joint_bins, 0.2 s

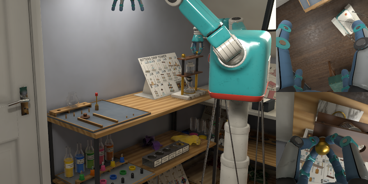R joints 59 99 -61 66 -77 91 123, 375 -690 1153, 0 0 -100, 77 64 0, 20, tips 0 -16 122, 17 0 123, 0 17 122, -16 0 122. L joints 138 32 -145 26 -18 115 -80, 505 239 1467, 0 0 -100, 1 -100 0, 126, tips 0 73 123, 73 0 123, 0 -73 123, -73 0 123. Torso joints 560. Base. Camera -186 1833 1493, 36 -90 -24, -93 -37 0

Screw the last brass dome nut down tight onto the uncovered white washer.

128 127 128 126 129 129 212 10 128 123 132 136 128 132 127 135 133 120 128 133 128 128 128 128 128 128 128 255 128 128 128 128 128 128 128 128 128 128 128 128 128 128 128 128
